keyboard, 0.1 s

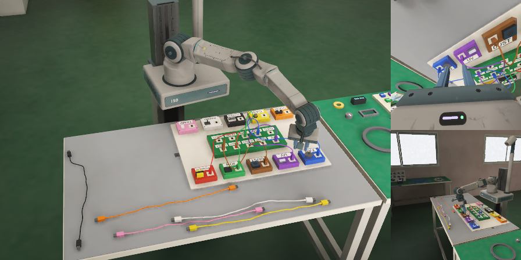R 419 1097 1288, 9 94 32, -96 1 26, 30. Base. Camera 1241, 0 62 79, 100 0 0

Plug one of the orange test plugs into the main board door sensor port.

> a8 r3 s4 k2 q3
